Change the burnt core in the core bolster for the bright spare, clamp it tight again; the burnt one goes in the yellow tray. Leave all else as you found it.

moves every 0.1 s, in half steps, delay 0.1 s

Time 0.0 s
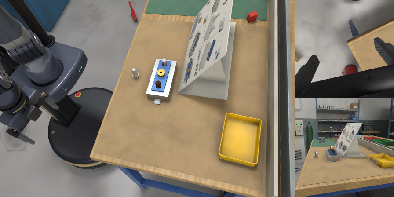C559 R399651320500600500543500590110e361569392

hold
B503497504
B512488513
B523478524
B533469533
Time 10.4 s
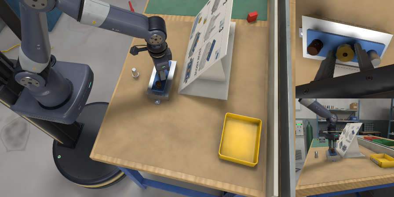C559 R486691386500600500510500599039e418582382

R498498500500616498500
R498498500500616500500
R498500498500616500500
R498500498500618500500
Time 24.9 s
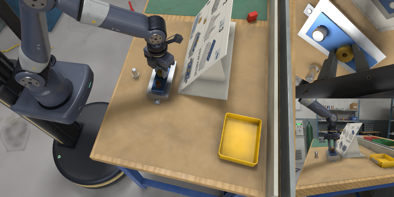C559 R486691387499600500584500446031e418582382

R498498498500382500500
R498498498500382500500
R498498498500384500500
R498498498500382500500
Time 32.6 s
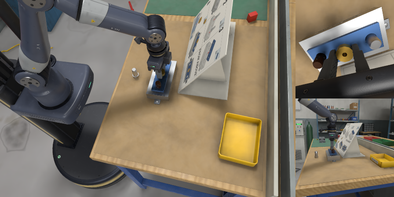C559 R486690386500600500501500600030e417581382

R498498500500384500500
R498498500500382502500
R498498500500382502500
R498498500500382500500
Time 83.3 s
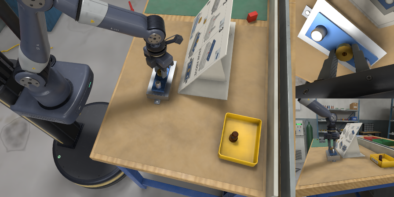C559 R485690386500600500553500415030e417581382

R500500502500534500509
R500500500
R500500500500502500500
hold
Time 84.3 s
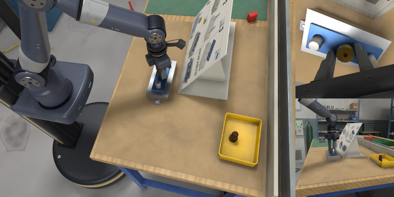C559 R486690387500600500561500421039e418582382

R498498498500382500500
R498498500500380500500
R498498500502380500500
R498500500502384500500
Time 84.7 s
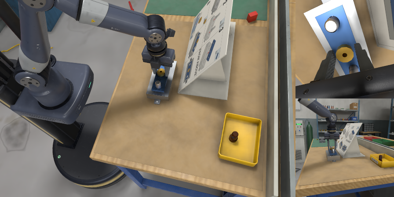C559 R486690387500600500600500500039e418581382

R498500498500384500500
R498498500500384500500
R498498500500384500500
R498498498500384500500
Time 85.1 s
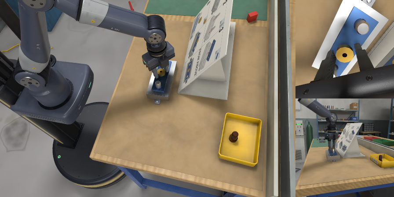C559 R486690387500600500563500578039e417581382

R498498498500384500500
R498498500500384500500
R498500500500384500500
R498500500500380500500
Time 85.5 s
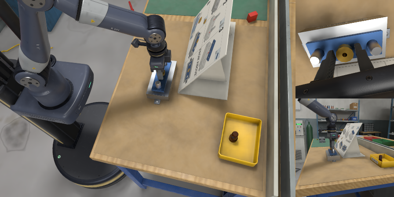C559 R486690387500600500491500600039e417581382

R498498498500380500500
R498498498500384500500
R498498500500382500500
R498498500500384500500
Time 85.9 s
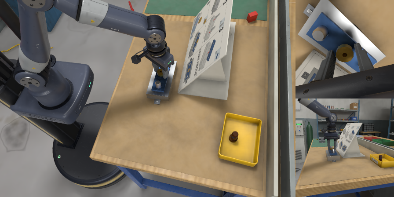C559 R485690386500600500416500555039e417581382

R498498500500382500500
R498498498500382500500
R498500500500380500500
R498500500500382500500
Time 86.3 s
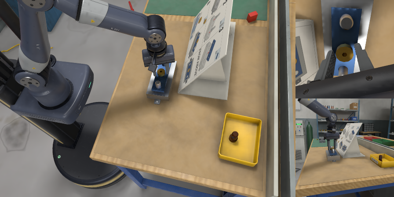C559 R485690387500600500405500468039e417581382

R498498500500384500500
R498498498500388500500
R498498498500410500500
R498498500500436500461
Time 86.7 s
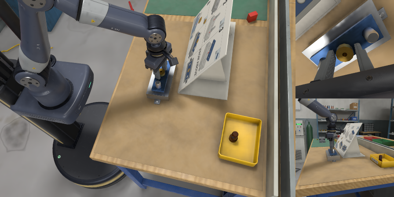C559 R485690386500600500462500407039e418581382

R498498500500466500500
hold
hold
hold
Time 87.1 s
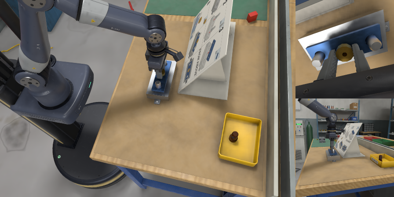C559 R485690387500600500472500404031e418581382

hold
R500500500500550498500
R500500500500600498500
R500500500500618500500
R498500498500616500500
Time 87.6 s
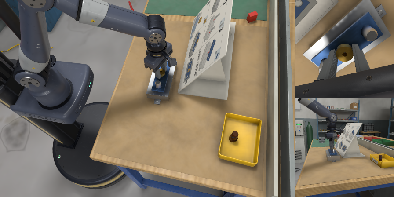C559 R485690387500600500416500445031e418582382

R498500498500618498500
R498500498500620500500
R498500498498616500500
R498500498498616500500
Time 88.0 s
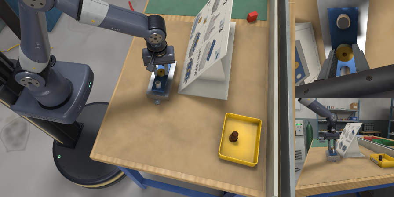C559 R486690387500600500402500521031e418582382

R498500500500618500500
R498500500500620500500
R498500500498616500500
R498500500498618500500
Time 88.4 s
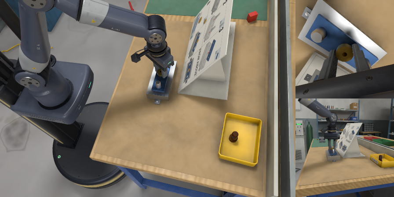C559 R486690387500600500454500589031e418582382

R498500500498620500500
R498500500498620500500
R498500500498616500500
R498500500498616500500
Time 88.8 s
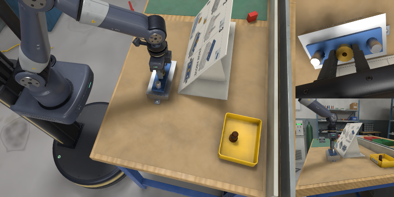C559 R486690386500600500551500586031e418582382

R498500500498618500500
R498500500498618500500
R498500500498618500500
R498500500500616500500
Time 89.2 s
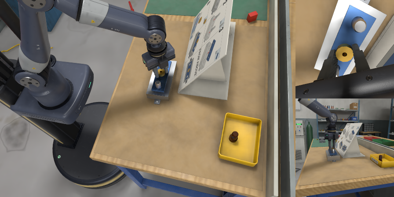C559 R486690386500600500597500524031e418581382

R498500500500618500500
R498500500500616500500
R498500500500616500500
R498500500500616500500
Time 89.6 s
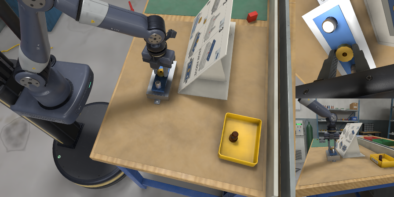C559 R485690386500600500580500440031e418581382

R498500500500592500500
R500500500500564500510
R500500500500534500508
hold
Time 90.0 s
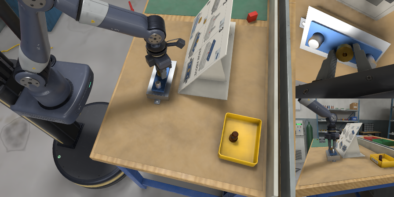C559 R486691387500600500540500408040e418582382

R498498500
hold
hold
R498498498500450500500
R498498498500400500500
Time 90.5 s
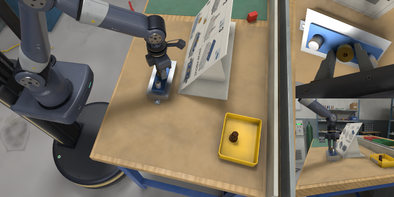C559 R486690386500600500562500421039e418582382

R498498500500384500500
R498498500500382500500
R498498500500380500500
R498500498500382500500
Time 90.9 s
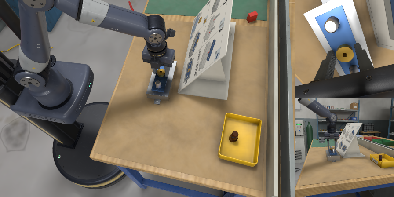C559 R486690387500600500600500499039e418581382

R498500498500384500500
R498498500500382500500
R498498500500380500500
R498498500500380502500
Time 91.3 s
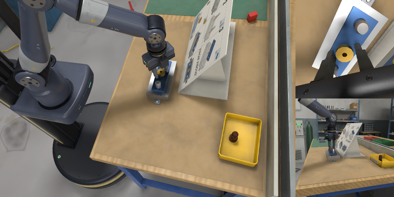C559 R486690387500600500563500578039e417581382

R498500498500384502500
R498500500502384500500
R498498500502380500500
R498498498500382500500
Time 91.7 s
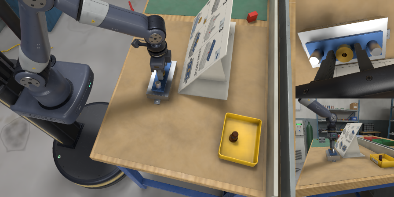C559 R486690387500600500480500598039e418582382

R498498498500382500500
R498498500500382500500
R498498500500380500500
R498500500500382500500
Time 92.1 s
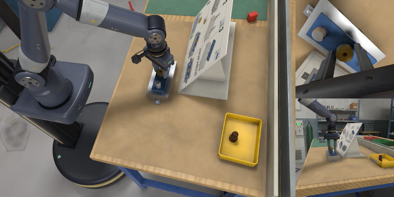C559 R486690387500600500416500554039e418581382

R498500498500384500500
R498500498500380500500
R498498500500380500500
R498498500500382500500
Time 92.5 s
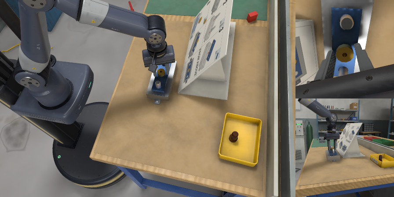C559 R486690387500600500405500469039e418582382

R498498500500382500500
R498498498500386500500
R498498500500408500500
R498498500500436500461
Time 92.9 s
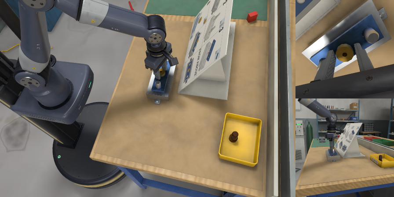C559 R485690387500600500462500407039e418581382

R498500500500468500500
R498500498502488500500
hold
hold
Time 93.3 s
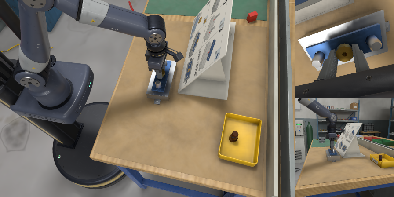C559 R485690387500600500472500404030e418582382

hold
R500500500500550500500
R500500500500600498500
R500500500500616498500
R498500498500616500500
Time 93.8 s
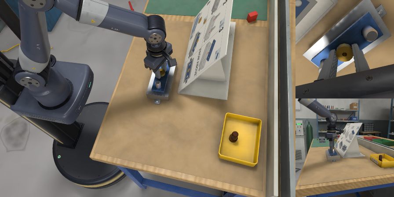C559 R485690387500600500416500445030e418582382

R498500498500620500500
R498500498498618500500
R498500498498616500500
R498500498500618500500
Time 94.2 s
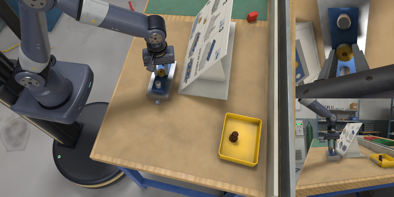C559 R486690387500600500405500531030e418582382

R498500498500618500500
R498500498498618500500
R498500500498618500500
R498500500498618500500
